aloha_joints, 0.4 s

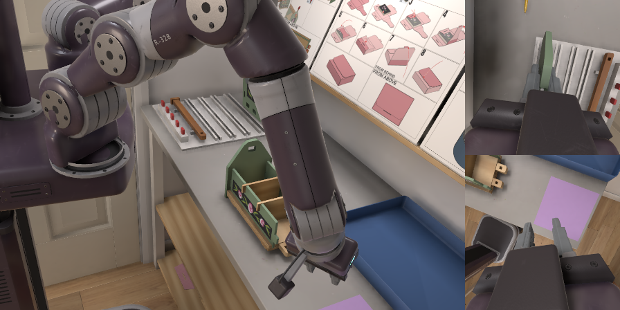R joints 50 46 0 109 -124 -37 44, 406 -427 184, 40 30 -87, 60 -80 0, 34. L joints 29 77 -7 49 -155 -69 55, 583 379 167, 11 -39 -91, -99 -10 -7, 14. Torso joints 771. Base. Camera 54 -876 734, 30 79 -53, 95 -32 7
[0.509, 1.343, -0.126, 0.856, -2.707, -1.206, 0.966, 0.15, 0.876, 0.801, 0.007, 1.901, -2.168, -0.650, 0.768, 0.36, 0.771, 0.000, 0.000, 0.000]

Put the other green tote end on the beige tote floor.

[0.487, 1.121, -0.023, 1.172, -2.559, -0.980, 1.016, 0.01, 0.877, 0.801, 0.007, 1.901, -2.168, -0.651, 0.766, 0.36, 0.771, 0.000, 0.000, 0.000]
